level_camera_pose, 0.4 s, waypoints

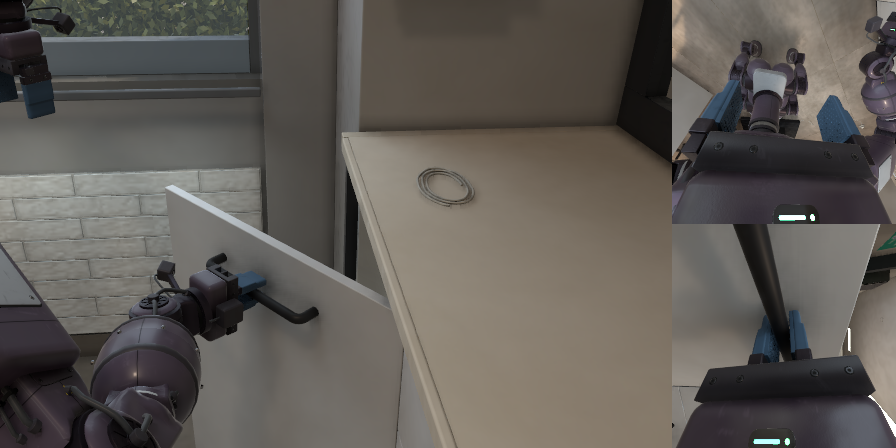R -123 584 870, 69 9 72, 6 -100 6, 16. L -460 308 944, 0 100 0, 78 0 -62, 94. Camera 1372, 1 47 88, 100 -1 0
R469646468569509572506400506016 L385577486500600500578500438094

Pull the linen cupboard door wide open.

R461646449546508588504400507000
